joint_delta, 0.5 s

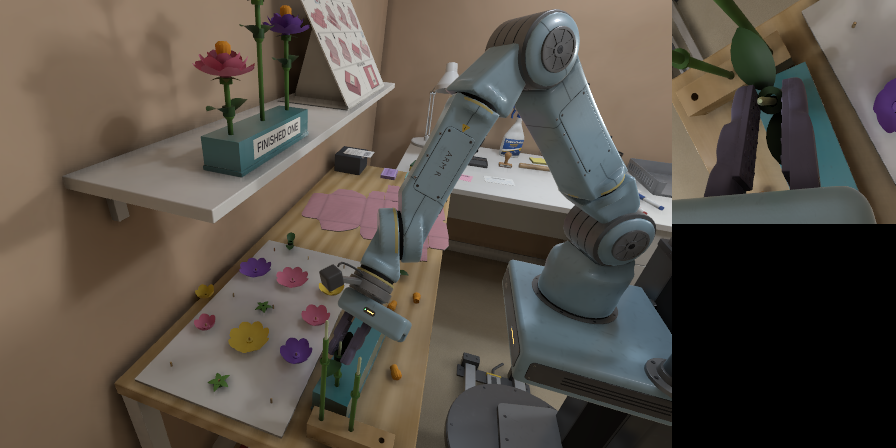R joints -23 37 17 114 115 20 22, 484 401 117, 25 67 -70, 94 -33 2, 15. Torso joints 480. Base. Camera 390 753 535, 25 -83 -50, -95 -32 6

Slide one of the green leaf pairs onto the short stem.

R475515467505541529465499
